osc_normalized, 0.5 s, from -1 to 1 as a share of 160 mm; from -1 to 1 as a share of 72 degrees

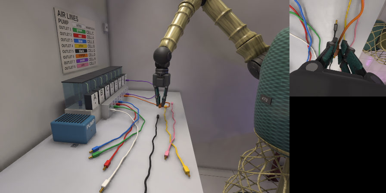R 607 -167 109, 0 1 -100, -96 27 1, 13. Base. Camera 690 628 379, 0 -96 -29, -100 0 1

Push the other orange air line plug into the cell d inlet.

[0.498, -0.499, 0.159, 0.001, -0.002, -0.503, 1.00, 0.000, 0.000, 0.000]
